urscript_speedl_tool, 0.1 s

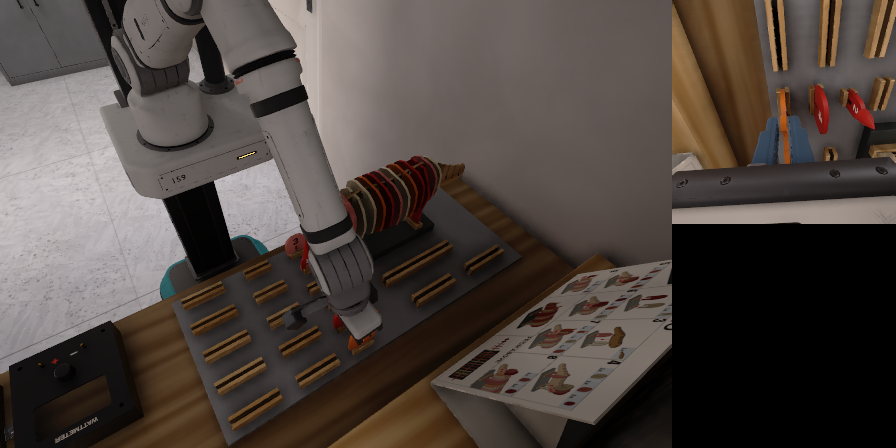R 48 616 310, 14 98 10, -54 -1 84, 12. Base. Camera 1495, 2 74 67, 100 -3 0

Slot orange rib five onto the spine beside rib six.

speedl(in_tool([0.000, 0.000, 0.000, 0.00, 0.00, 0.00]), a=5)
rq_move(228)
set_base([0.000, 0.000, 0.00])
